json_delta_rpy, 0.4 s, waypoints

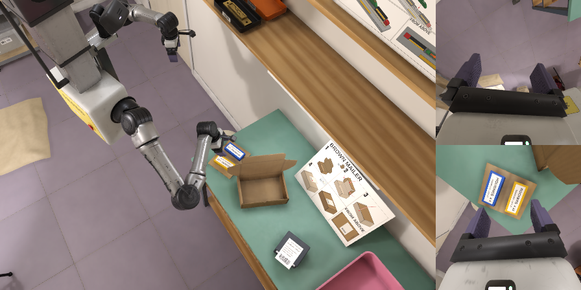R 304 -478 183, 26 -35 -90, -82 -57 -1, 77. L 445 -32 416, 1 -6 -100, -77 -63 3, 94. Base. Camera -250 -980 1594, 34 33 -88, 67 -74 -2

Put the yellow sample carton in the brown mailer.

{"right": {"position": {"x": -3.8, "y": -10.0, "z": -89.7}, "rotation": {"roll": 0.6, "pitch": 1.3, "yaw": -28.5}}, "left": {"position": {"x": 0.2, "y": 0.1, "z": -0.4}}, "base": {"forward": -0.1, "left": -0.2, "turn_left": 0.0}}
